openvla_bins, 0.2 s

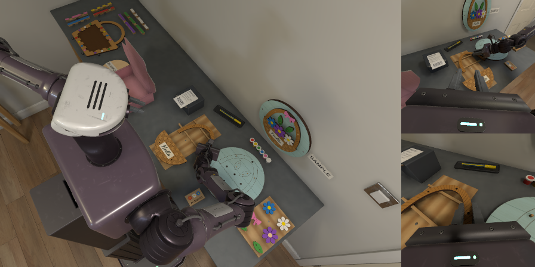R 56 49 1316, 23 -42 88, 95 29 -11, 19. L -262 -116 1134, 83 27 48, -1 88 -47, 30. Base. Camera 2063, 4 -47 -88

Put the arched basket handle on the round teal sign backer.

129 127 126 128 128 128 19 128 128 128 128 128 128 70 128 128 128
